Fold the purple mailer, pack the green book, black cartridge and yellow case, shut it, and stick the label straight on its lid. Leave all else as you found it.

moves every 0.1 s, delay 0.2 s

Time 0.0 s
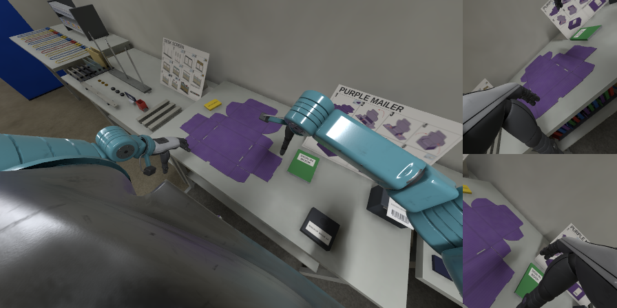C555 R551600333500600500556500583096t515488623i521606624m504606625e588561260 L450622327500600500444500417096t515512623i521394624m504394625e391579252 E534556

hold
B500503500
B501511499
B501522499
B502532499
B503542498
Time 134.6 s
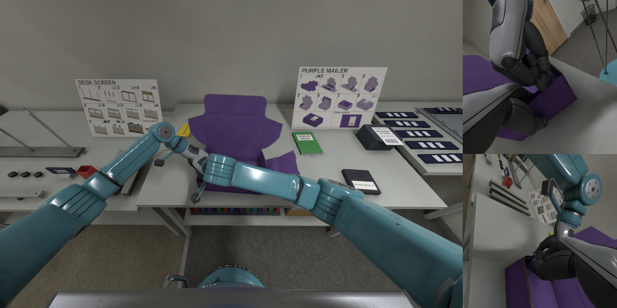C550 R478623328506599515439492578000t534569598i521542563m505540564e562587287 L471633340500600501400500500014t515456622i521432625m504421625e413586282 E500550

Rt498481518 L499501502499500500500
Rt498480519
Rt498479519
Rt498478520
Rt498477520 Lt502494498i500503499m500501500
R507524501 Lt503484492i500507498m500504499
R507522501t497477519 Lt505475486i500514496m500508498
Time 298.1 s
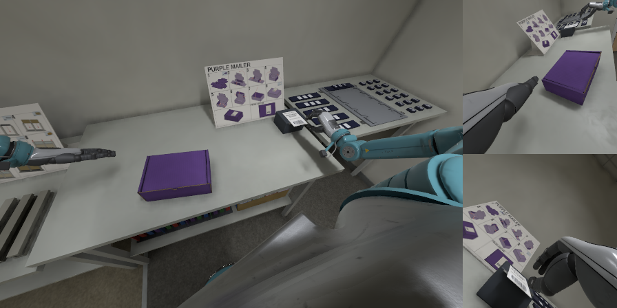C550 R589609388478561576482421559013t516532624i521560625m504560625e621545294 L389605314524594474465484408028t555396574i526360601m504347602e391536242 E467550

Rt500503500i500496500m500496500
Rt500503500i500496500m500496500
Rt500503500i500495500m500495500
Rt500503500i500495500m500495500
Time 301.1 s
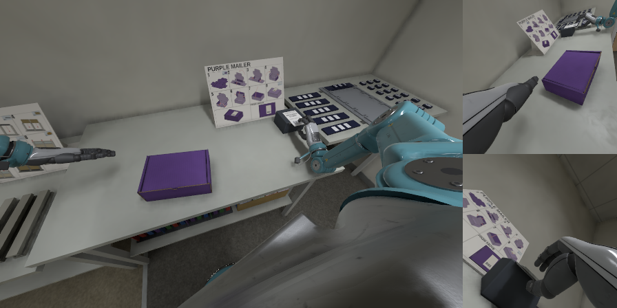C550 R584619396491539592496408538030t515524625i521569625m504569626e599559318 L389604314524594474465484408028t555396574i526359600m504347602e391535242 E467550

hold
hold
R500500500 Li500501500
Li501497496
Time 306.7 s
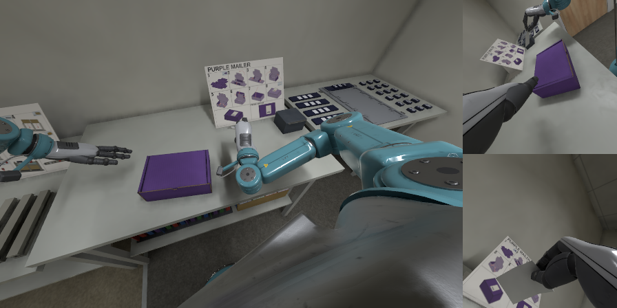C550 R505593357500550587501413550000t515543623i519552625m504551625e572576325 L392606322489599499421491439028t555396574i526360601m504347602e393537245 E467550

R451500475e451538476 L502501503505510505500
R450499474501501500500e450534471 L502501503505510505500
R450499474500501500500e450532465 L502501504505510505500i500501500
R450500474500501500500e450526461 L502502504505511504500i501497496
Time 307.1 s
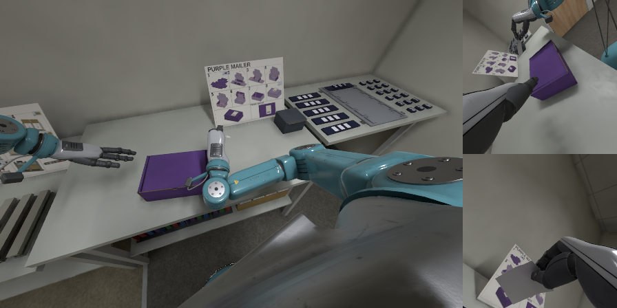C550 R484593346503550587502413550000t515543623i519552625m504551625e552593314 L392607324483598508414489451028t555396574i526359600m504347602e393537245 E467550

R450500475500501500500e449513468 L502502504505511504500i501497496
R450500475501501500500e447501475 L502502504505511505500
R450499474500501500500e447494478 L503502504505510505500
R451500475500501500500e448487481 L502502504505510504500
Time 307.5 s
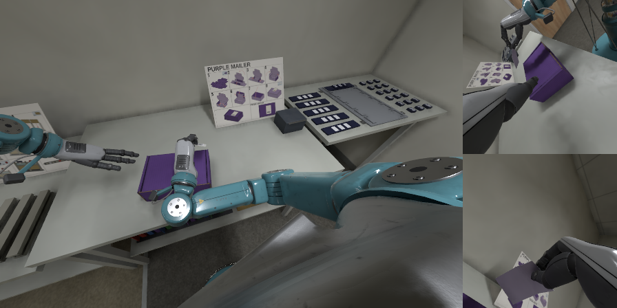C550 R464593336506549587503413549000t515543623i519552625m504551625e530599301 L393608326478596518408486464028t555396574i526360601m504347602e393537245 E467550

R466499482e464487489 L501501502504507503500
R485499493e485493497
hold
hold
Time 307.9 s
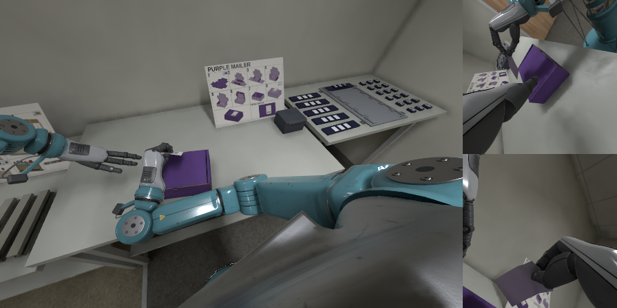C550 R450592329507549587504413549000t515543623i519552625m504551625e516595296 L394608327476594525405484472028t555396574i527360601m504347602e393538245 E467550

hold
hold
R501508500
R502515500
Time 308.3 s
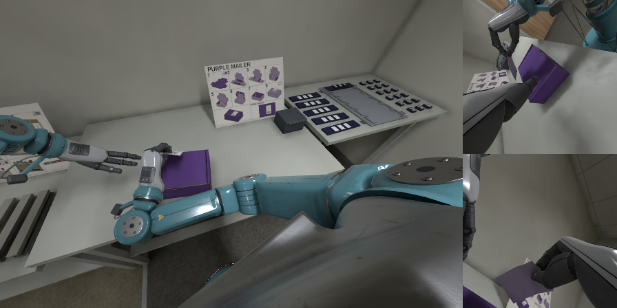C550 R450592329506549587504413549000t515543623i519552625m504551625e516595296 L394608327476594525405484472028t555396574i527360601m504347602e393538245 E467550

R502518500t497523488i500483491
R501517500
R500517496
R499516492501500500500i499485493m501490494
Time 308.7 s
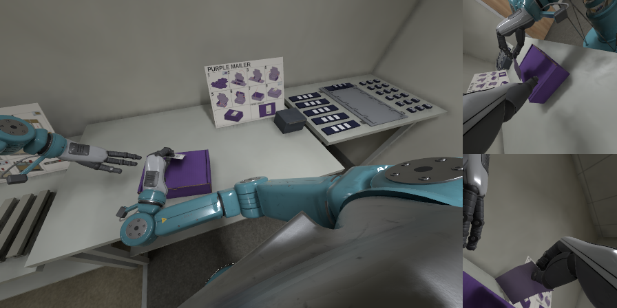C550 R450599329506549587504413549000t514542623i521552624m504551625e517597294 L394608327476594525405484472028t555396574i527360601m504347602e393538245 E467550

R499516490t501521490i499490495m501490494
R499516490501500500500t507515494i498494497m501491495
R499516491i497498499m501490495
R500517492501500500500i498496498
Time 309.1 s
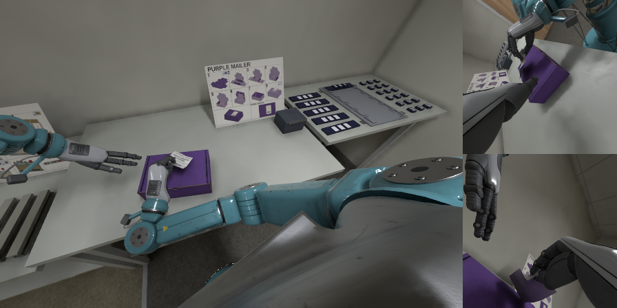C550 R450606325506548587504412548000t511546621i522547622m504553626e516598289 L394608327476594525405484472028t555396574i527359601m504347602e393538245 E467550

R500518493i499494498
R499516494501500500500
R499510496501500500500
R500504498 Li500501500
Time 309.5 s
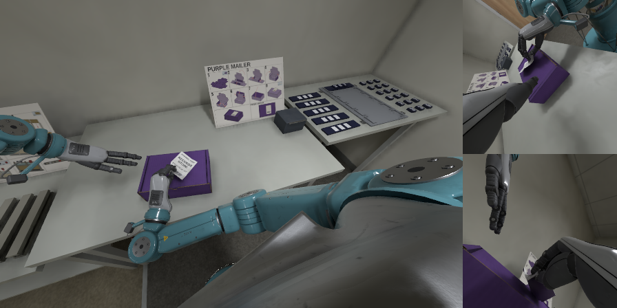C550 R450613322507547588504412547000t511546622i522548623m505553626e516600285 L394608327476594525405483472028t555396574i527359601m504347602e393538245 E467550

Rt505514494i498492496 Li500497496
Rt505517492i498490494m500489494
Rt506520491i498488493m500488494
R500501501500496500500t506521490i499487493
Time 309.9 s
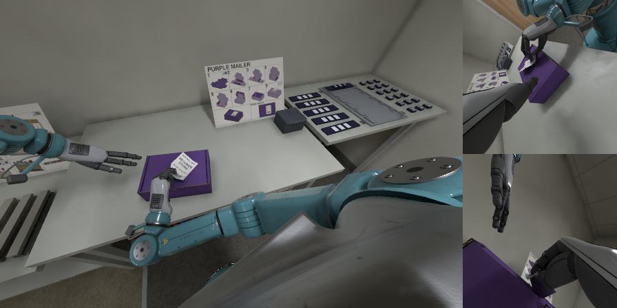C550 R450613322506546588504411546000t511546622i521549623m505553626e515600284 L394608327476594525405484472028t555396574i526360601m504347602e393538245 E467550

R499501500500490500500e514502514
R499501499499485500500t506520490m500487493 Li500501500
R498501499499483500500m500488493e527508513 Li500497496
R499501498500486500500
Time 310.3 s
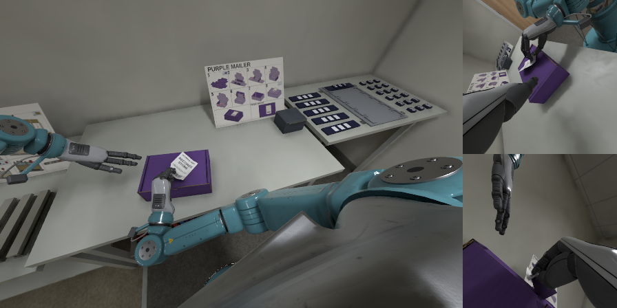C550 R449613322496546589498411546000t509546621i519549623m505554626e520601289 L394608327476594525405484472028t555396574i526360601m504347602e393538245 E467550

R499501499500492499500
Ri501486493m501486493
Li501497496
Li500501500
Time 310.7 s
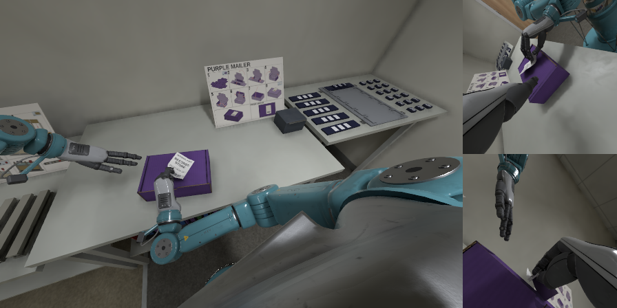C550 R448613321484546587492411546000t510547621i519549623m505554626e526603291 L394608327476594525405484472028t555396574i526359601m504347602e393538245 E467550

R500502500499499500500t506519491i498489494m498484491 Li501497496
R501502499499493500500
R502502499500487500500i497492496
R503500500500483500500i496496498m503487493
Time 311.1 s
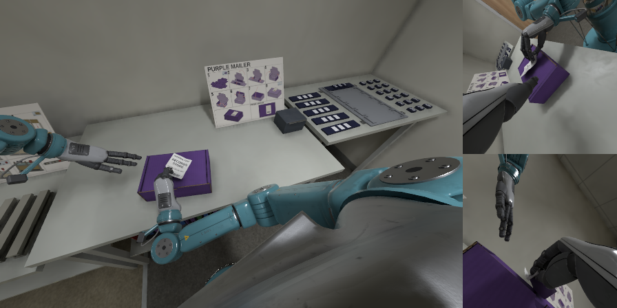C550 R448614321481547586490412546000t512549621i524544621m502553625e528603292 L394608327476594525405484472028t555396574i526360601m504347602e393538245 E467550

R502499499500484500500 Li500501500
R501499499500490500500i498491496 Li500497496
Rt506517492i498490495 Li500497496
hold
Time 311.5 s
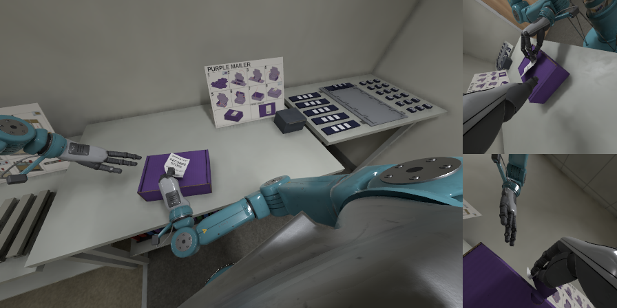C550 R448614320464547581481412543000t511549621i522546622m501552625e537602299 L394608327476594525405484472027t555396574i526361602m504347602e393538245 E467550

Rt504517492i496495498m504486493
hold
R502500500500497500500i496494497m504485492
R506500500500492500500i497490494m502483491
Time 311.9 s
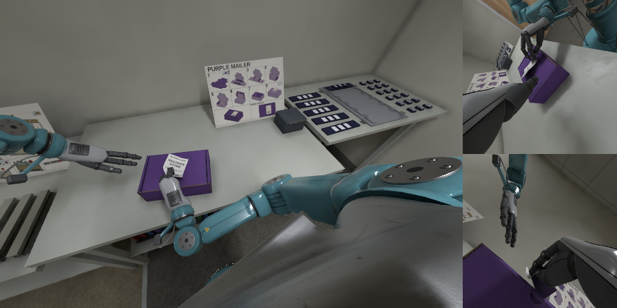C550 R448614320464547581481412543000t512549621i523546623m503553626e537602299 L394608327476594525405484472028t555396574i526360601m504347602e393538245 E467550

R508500500500492500500
hold
Ri499489494
hold
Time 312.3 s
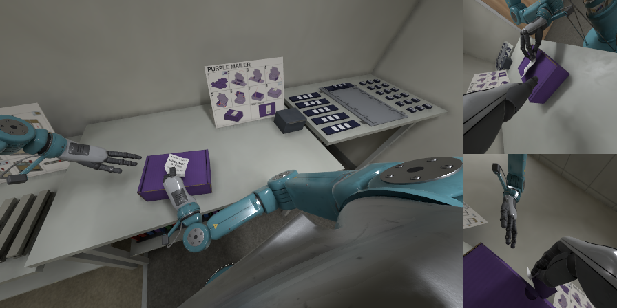C550 R450613320457547577477412541000t510549621i520546623m502553626e542601302 L394608327476594525405483472028t555396574i526360601m504347602e393538245 E467550

hold
hold
R500501500500499500500t504517492i498491495m503484490
Rt502510496i498495498m503487493
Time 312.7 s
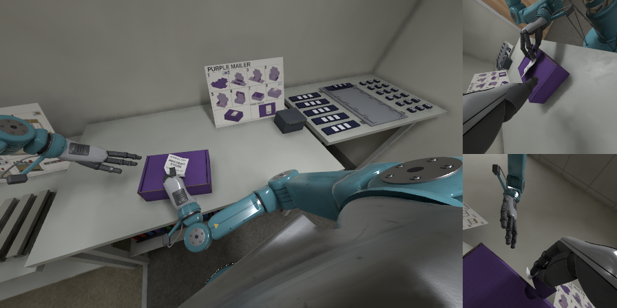C550 R450613320457547577477412541000t511549621i522545622m502553626e543601302 L394608327476594525405484472028t555396574i526360601m504347602e393538245 E467550

R500500500t502505498i499497499m502489494
Rt503502500i501498500m501488494
Rt503500500i500501500m501489494
Rt503499501i500503501m502491495
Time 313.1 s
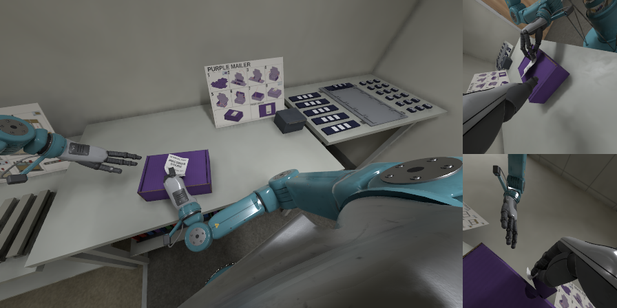C550 R450614320457547577477412541000t510548622i521546623m503554627e543601302 L394608327476594525405484472028t555396574i526360601m504347602e393538245 E467550

Rt504499501i500504501
Rt504498501m501492496
Rm501493496
Rt504497501
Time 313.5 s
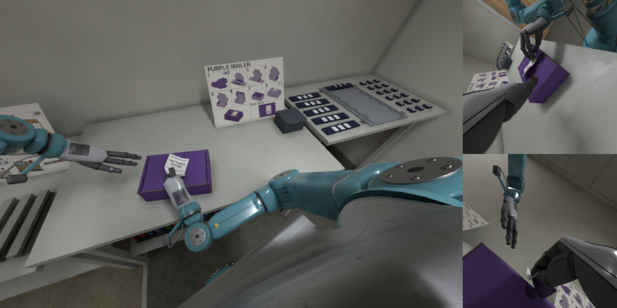C550 R450614320457547577477412541000t510547622i521548623m503554627e543601302 L394608327476594525405484472028t555396574i526359601m504347602e393538245 E467550

Ri500502501m501493497
Rm501494497
hold
hold
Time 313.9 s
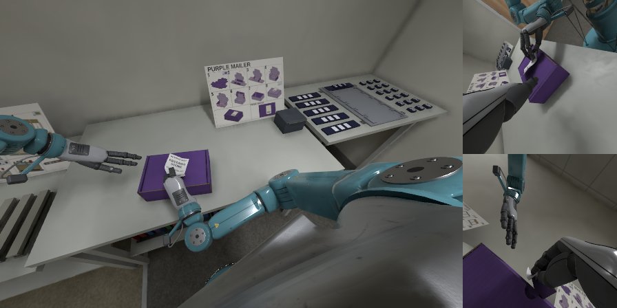C550 R450613320457547577477412541000t511546622i521549624m503553627e543601302 L394608327476594525405484472028t555396574i526359601m504347602e393538245 E467550

R500500501t502499500m500497498
R499499501t500501500i500499500m499500500 Li500501500
R499498501t500499500i500501500m500501500 Li500497496
R499497501t500498500i500502500m500502500
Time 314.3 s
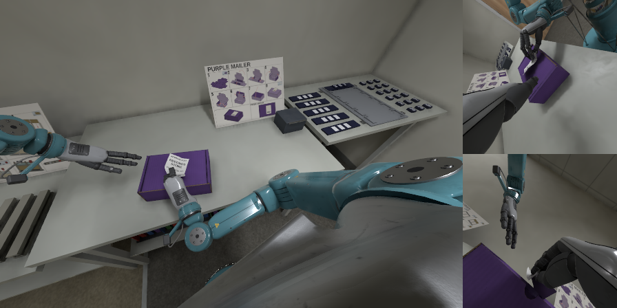C550 R450613320457547577477412541000t511545622i521549624m503554627e543601302 L394608327476594525405484472028t555396574i526360601m504347602e393538245 E467550

R499497502t501497500i500503500m501502500
R499497502t501497500i500504500m500502499
Rt503490501i500510501m501508499
R500499500t504487502i500510501m501506499 Li500501500
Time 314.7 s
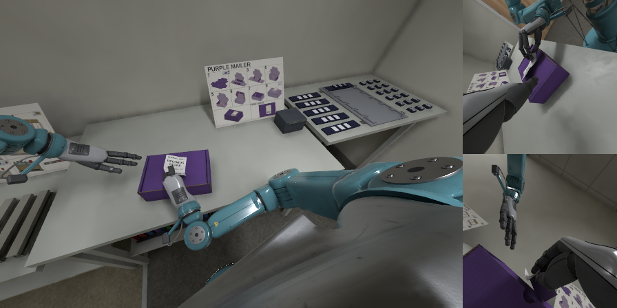C550 R449612321457547577477412541000t511542622i521552624m503556627e543601303 L394608327476594525405484472028t555396574i526359601m504347602e393538245 E467550

Rt505486502i500507501 Li501497496
Rt504489501
Rt503493500m500499499
Rt502497500
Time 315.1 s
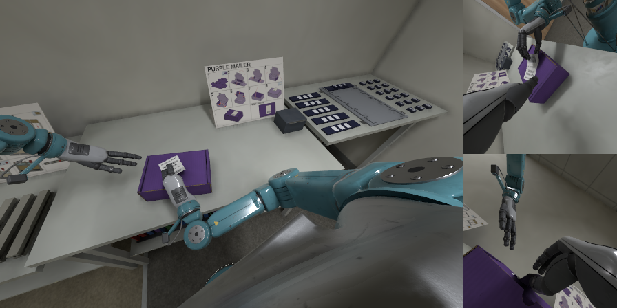C550 R450612321457547577477412541018t515528624i521561625m504562626e543601303 L394608327476594525405484472028t555396574i526360601m504347602e393538245 E467550

hold
Rt502501501 Li500501500
Rt501503500 Li500497496
Rt501504500 Li500497496
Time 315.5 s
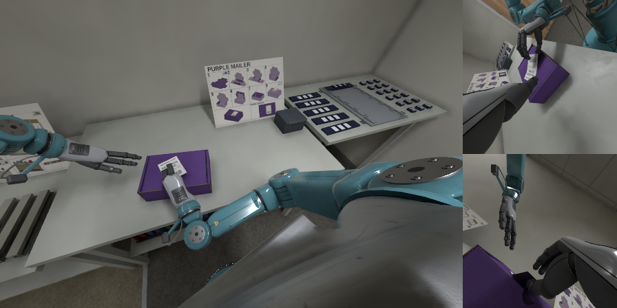C550 R450612321457547577477412541021t516525624i521561625m504561625e543601303 L394608327476594525405484472028t555396574i527360601m504347602e393538245 E467550

Rt501504500
Rt500504500
Rt500501500i500499500m500499500
R500501499t499499500i500495500m500496500
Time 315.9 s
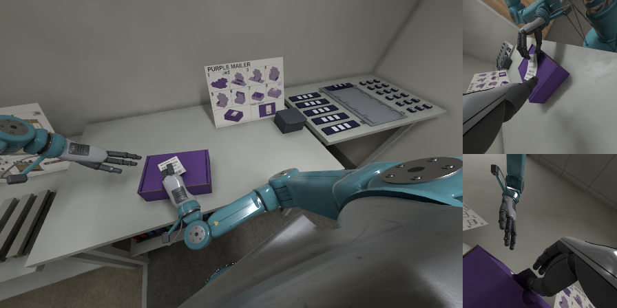C550 R450612321457547577477412541016t516530625i521561625m504561625e543601303 L394608327476594525405484472028t555396574i526360601m504347602e393538245 E467550

R500502499
R501503499i500495500m500496500
R501503499i500495500m500495500
R501503499i500495500
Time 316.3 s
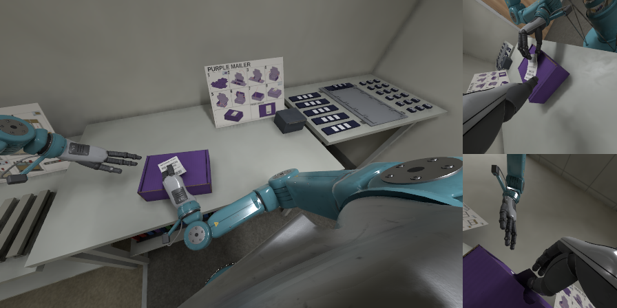C550 R450613320457547577477412541013t515529625i521556625m504557625e543601302 L394608327476594525405484472028t555396574i526360601m504347602e393538245 E467550

R501502499i500495500m500495500
Rt500503500i500499500m500501500
Rt500507498i500498498m500500499
hold
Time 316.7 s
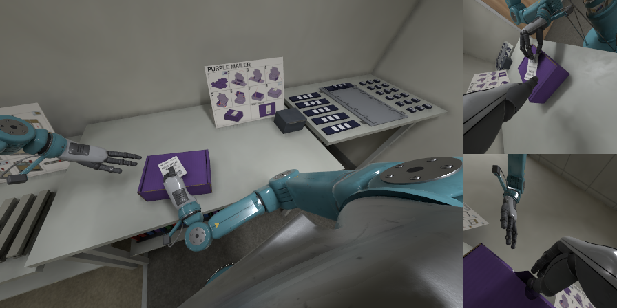C550 R450614320457547577477412541008t516529625i521551626m504553625e543601302 L394608327476594525405484472028t555396574i526360601m504347602e393538245 E467550

Rt500506499i500497499m500498500
R500500499
hold
Rt500502500m500499500
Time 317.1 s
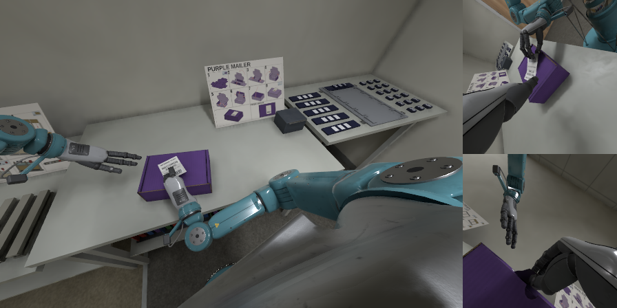C550 R450614320457547577477412541000t516536623i521549624m504552625e543601302 L394608327476594525405484472028t555396574i526360601m504347602e393538245 E467550

R500500500i500498500m500498500
Rt500503499
R499500500500502500500
R498500501500507500500i500497499
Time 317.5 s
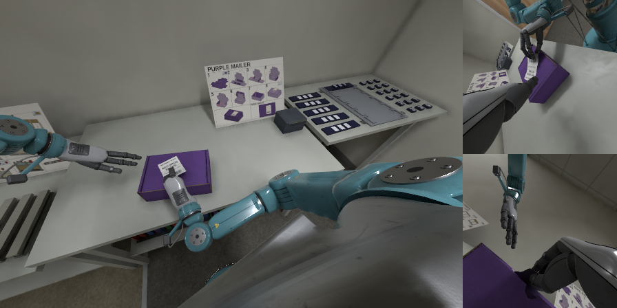C550 R450614320457547577477412541000t516536624i521549625m504551625e543601302 L394608327476594525405484472028t555396574i526360601m504347602e393538245 E467550

R497500501500512500500
R496500501500513500500m500498499
R496500501500513500500i499498499
R496500501500514500500t501503500
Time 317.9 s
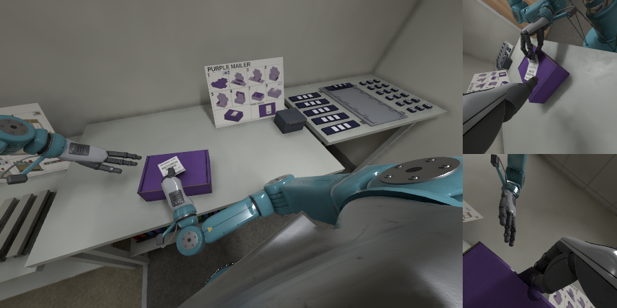C550 R449614320467547582483412543000t515536623i521548625m504552626e537603297 L394608327476594525405483472028t555396574i526359601m504347602e393538245 E467550

R496500501500514500500
R496500501500513500500i500499500
R496500501500513500500
R496500502500513500500
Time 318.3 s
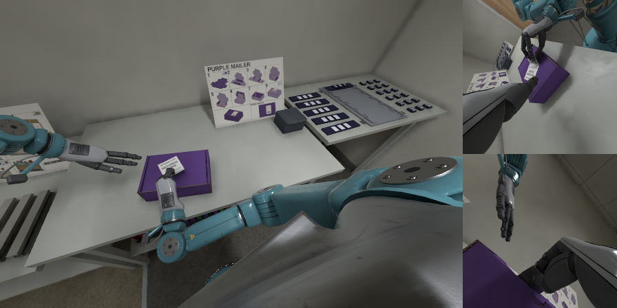C550 R448614321484547587492412546000t515536624i521548625m504552626e528604290 L394608327476594525405483472028t555396574i526359601m504347602e393538245 E467550

R496500502500511500500 Li500501500
R498499502500506500500 Li500497496
hold
R500500500
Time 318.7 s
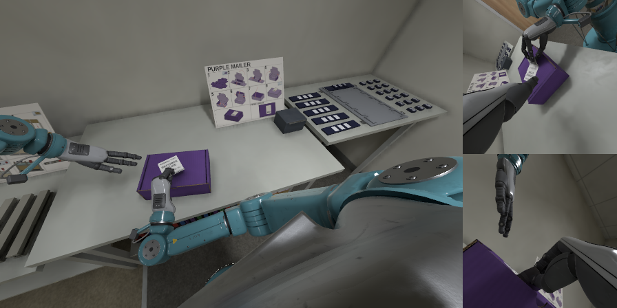C550 R448614322497547588498412547000t515535624i521548625m504552626e520602285 L394608327476594525405484472027t555396574i526361603m504347602e393538245 E467550

hold
Rt502505499
R499496502t502507498i500498499 Li500501500
R499490503 Li501497496
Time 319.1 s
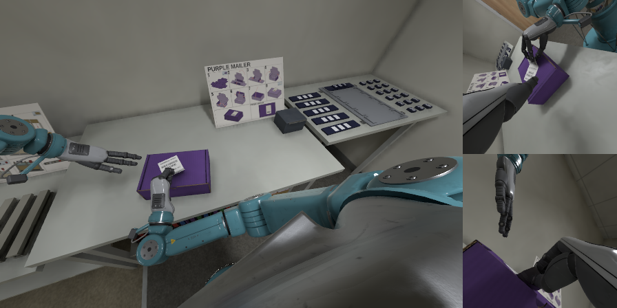C550 R448614322497547588498412547000t515535624i521548625m504552626e520602285 L394608327476594525405484472028t555396574i526359601m504347602e393538245 E467550

R499486504m500497498e497494510
R499486504e496492512
R498488505i499497499e496493510
R497488505e496496507
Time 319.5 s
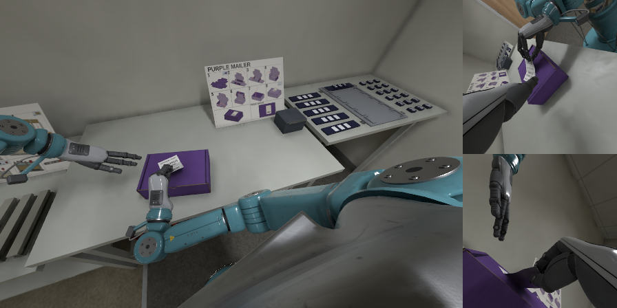C550 R447609323497547588498412547000t516536624i521548625m504551625e519600288 L394608327476594525405484472028t555396574i527359601m504347602e393538245 E467550

R497487505 Li500501500
R497487506 Li500497496
R497487506 L500499500i500497496
R497487506
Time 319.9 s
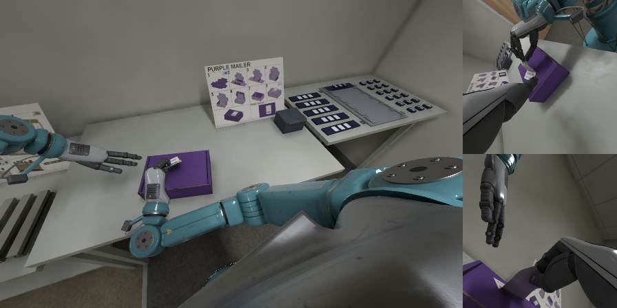C550 R446604325497547588498412547000t516535624i520548625m504552625e518599291 L394608327476594525405484472027t555396574i526361602m504347602e393538245 E467550

R497491504
Ri500499500m501497499
hold
hold
